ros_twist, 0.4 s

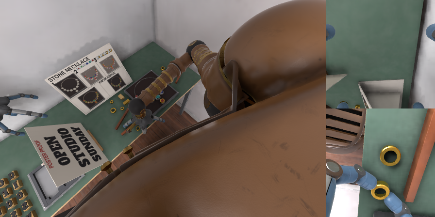R 347 -82 4, 0 1 -100, 87 -50 0, 24, tips 0 -22 162, 135 0 167, 0 22 162, -130 0 170. L 737 418 167, 2 -20 -98, 68 72 -14, 190, tips 0 105 179, 105 0 179, 0 -105 179, -105 0 179. Base. Camera 83 -34 811, 31 -25 -92, -61 -79 0

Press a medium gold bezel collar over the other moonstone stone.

right_twist: {linear: {x: 0.035, y: -0.027, z: 0.123}, angular: {x: 0.01, y: 0.00, z: -0.17}}
right_gripper: {position: 0.008}
right_thumb: {thumb_x: 0.000, thumb_y: 0.005, thumb_z: -0.003}
right_index: {index_x: -0.019, index_y: 0.000, index_z: 0.009}
right_middle: {middle_x: 0.000, middle_y: -0.009, middle_z: -0.005}
right_ring: {ring_x: 0.009, ring_y: 0.000, ring_z: 0.005}
left_twist: {linear: {x: 0.000, y: 0.000, z: 0.000}, angular: {x: 0.00, y: 0.00, z: 0.00}}
left_gripper: {position: 0.190}
left_thumb: {thumb_x: 0.000, thumb_y: 0.000, thumb_z: 0.000}
left_index: {index_x: 0.000, index_y: 0.000, index_z: 0.000}
left_middle: {middle_x: 0.000, middle_y: 0.000, middle_z: 0.000}
left_ring: {ring_x: 0.000, ring_y: 0.000, ring_z: 0.000}
cmd_vel: {linear: {x: 0.000, y: 0.000}, angular: {z: 0.000}}
